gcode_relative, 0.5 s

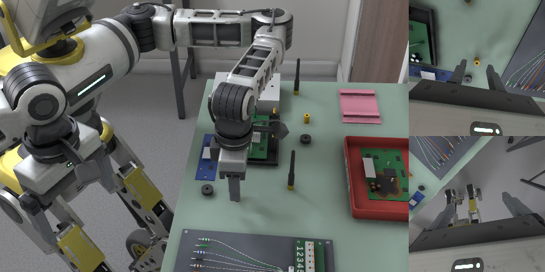R 301 -221 213, 0 0 -100, 0 -100 0, 110. L 395 65 45, 0 0 -100, 44 -90 0, 46. Base. Camera 733 -459 725, -46 60 -66, 82 56 -7

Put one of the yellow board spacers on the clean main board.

T2 G91 G1 X0.4 Y0.0 Z-6.3 A-0.1 B0.2 C0.0 S45.9
